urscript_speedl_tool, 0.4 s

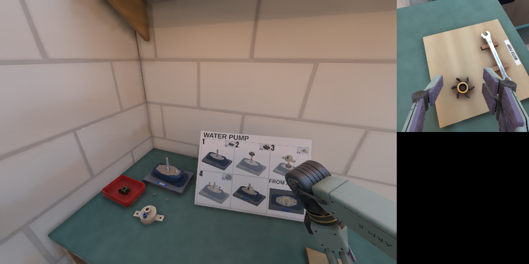R 365 459 184, 45 82 -36, -62 0 -78, 63. Base. Camera 543, 0 44 90, 100 0 0

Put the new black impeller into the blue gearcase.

speedl(in_tool([-0.005, 0.000, 0.008, 0.01, 0.00, -0.01]), a=5)
rq_move(121)
set_base([0.000, 0.000, 0.000])
